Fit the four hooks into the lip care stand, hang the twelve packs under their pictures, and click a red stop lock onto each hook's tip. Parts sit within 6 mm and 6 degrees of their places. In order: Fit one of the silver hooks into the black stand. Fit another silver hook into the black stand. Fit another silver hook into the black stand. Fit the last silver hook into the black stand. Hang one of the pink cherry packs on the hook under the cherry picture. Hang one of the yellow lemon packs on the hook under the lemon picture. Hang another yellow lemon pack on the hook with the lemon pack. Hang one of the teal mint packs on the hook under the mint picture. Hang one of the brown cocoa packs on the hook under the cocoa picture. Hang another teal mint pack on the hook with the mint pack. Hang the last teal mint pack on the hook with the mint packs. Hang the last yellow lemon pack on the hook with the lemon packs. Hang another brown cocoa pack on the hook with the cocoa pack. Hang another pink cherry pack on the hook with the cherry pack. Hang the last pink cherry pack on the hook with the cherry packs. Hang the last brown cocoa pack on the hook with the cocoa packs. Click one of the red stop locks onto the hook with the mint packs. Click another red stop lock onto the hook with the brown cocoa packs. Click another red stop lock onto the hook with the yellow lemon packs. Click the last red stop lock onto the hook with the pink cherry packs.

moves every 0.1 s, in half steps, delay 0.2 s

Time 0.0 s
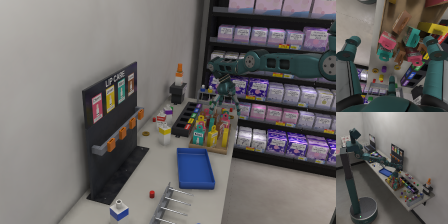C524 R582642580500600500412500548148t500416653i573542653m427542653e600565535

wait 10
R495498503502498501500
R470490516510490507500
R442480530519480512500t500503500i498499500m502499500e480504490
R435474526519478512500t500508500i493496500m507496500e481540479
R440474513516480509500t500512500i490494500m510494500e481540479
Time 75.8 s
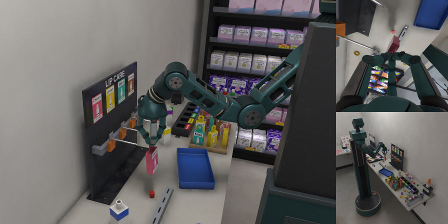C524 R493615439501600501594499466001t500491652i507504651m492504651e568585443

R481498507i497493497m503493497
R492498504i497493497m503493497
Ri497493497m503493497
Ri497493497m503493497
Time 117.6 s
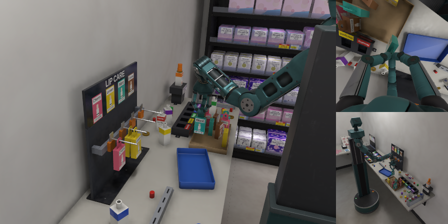C524 R546625537499600501464500407000t500490652i506504652m493504652e583589474

R469440444499478497500i492493494m507494495
R461450431501474498500i492493494m507494495
R454460419500470500500i492493494m507494495
R451470409498466499500i493493495m507494496
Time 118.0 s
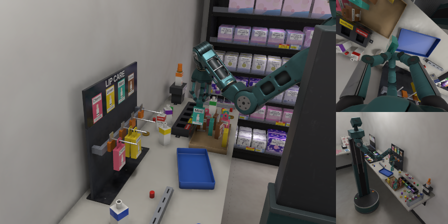C524 R540609526500600501478501402000t500490652i506503652m493504651e578587472

R450478405498462499500i493493495m506494496
R449484402498462499500i493493495m506493495
R449488402500462500500i493493495m507493495
R449492400500462500500i493493495m506493495
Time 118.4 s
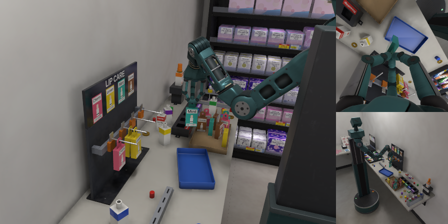C524 R529604506500600500505500400000t500490652i506503652m493504651e573589463

R449496400498462499500i493493495m506493495
R449500400497462501500i493493495m506493495
R449502400499462502500i493493495m506493496
R450504399500462500500t500509495i493493495m506493496
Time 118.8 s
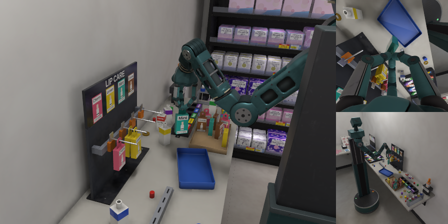C524 R518603485500600500533500405000t500490652i506503652m493504651e570590452

R452506399498462499500i493493495m506493496
R451506401498462499500i493493495m506493495
R452508399499460502500i493493495m506493495
R452508399499462502500i494493495m506493495
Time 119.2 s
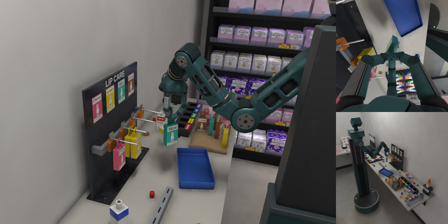C524 R507604463501600500558500418000t500490652i506503652m493504651e567589442

R454508400500462500500i494493495m506493496
R454508400500462500500i494493495m506493496
R456510400497462501500i494493495m505493496
R458510405497464501500i494493496m506493496
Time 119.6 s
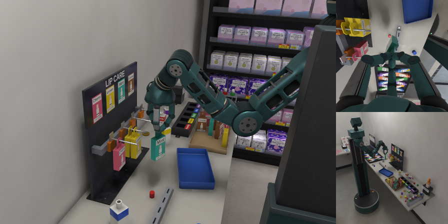C524 R498606445501600501577500436000t500490652i506504652m493504651e565588435

R462510413499468502500i494493496m505493496
R466508420499472502500i494492496m505493496
R474506435499478502500i494492495m505493496
R482504450497482501500i494492495m505493496
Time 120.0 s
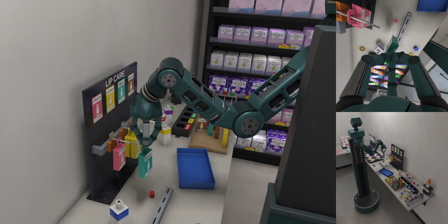C524 R488608423500600501591500459000t500490652i506504652m493504651e561584425

R489502474i494492495m505493496
R496500492500496500500i494492495m505493496
Ri494492496m505493496
R501498503499500502500i494492496m505493496
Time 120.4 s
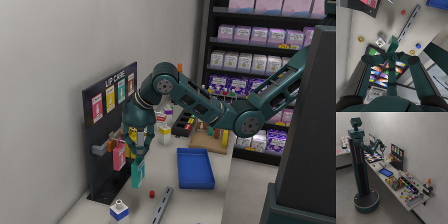C524 R486609416500600500594500467000t500490652i506504652m493504651e560582422

Ri494492495m505493496
Ri494492495m505493496
Ri494492495m505493496
Ri495492495m505493496 B506500500
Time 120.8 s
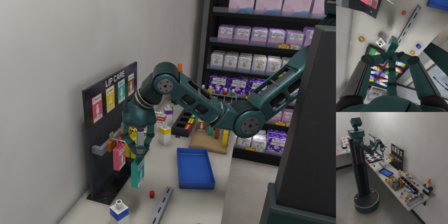C524 R486608416499600500594501467000t500490652i506504652m493504651e560582422

Ri495492495m505493496 B517500500
R501500503i495492496m505493496 B531500500
Ri495492496m505493496 B542500500
Ri495492496m505493496 B552500500
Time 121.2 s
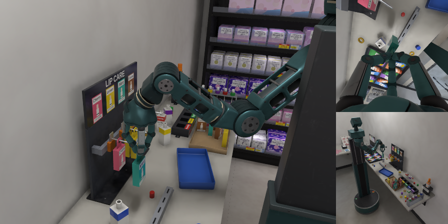C524 R487609419499600501594501467000t500490652i506504652m493504651e561582425

Ri495492496m504493496 B559500500
Rt500510495i495492496m504493496 B564500501
Ri495492496m504493497 B566500501
Ri495492496m504493497 B565500501
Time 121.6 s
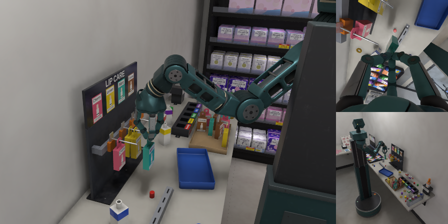C524 R494609446499600500595501467001t500490652i506504652m493504651e568582452

Ri495492496m504493497 B561500500
Ri495492496m505493496 B555500500
Ri495492496m504493496 B547500500
Ri495492496m504493496 B537500501
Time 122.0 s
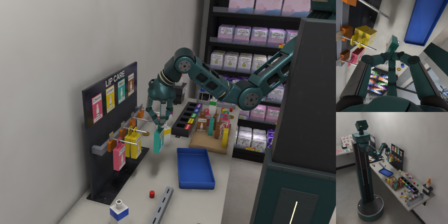C524 R501609471499600500595501467001t500490652i506504652m493504651e575582477

Ri495492496m504493497 B525500500
Ri495492496m504493497 B512500500
Ri495492496m504493497
Ri495492496m504492496
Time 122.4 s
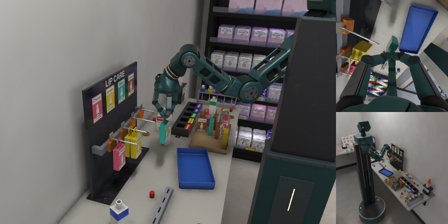C524 R505609483499600500595501467001t500490652i506504652m493504651e579582488

Ri495492496m504492496
Ri495492496m504492496
Ri495492496m504492497
Ri495492496m504492497
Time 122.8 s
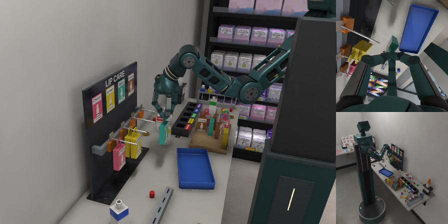C524 R504609481499600500595501468001t500490652i506504652m493504651e579582488

Ri495492496m504492497
Ri495492496m504492496
Ri495492496m504492496
R500500500i495492496m504492496
